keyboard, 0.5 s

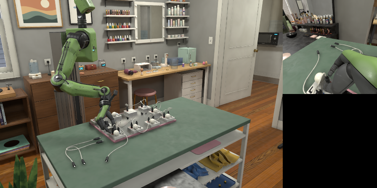R -166 521 1075, 53 78 -33, -60 7 -80, 10, tips 15 29 124, 16 65 125, 6 44 72, -10 40 66. Base. Camera 1415, -1 29 96, 100 2 0

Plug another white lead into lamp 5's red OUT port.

> r2 e1 x6 thumb 0 6 -1 index 0 -5 -1
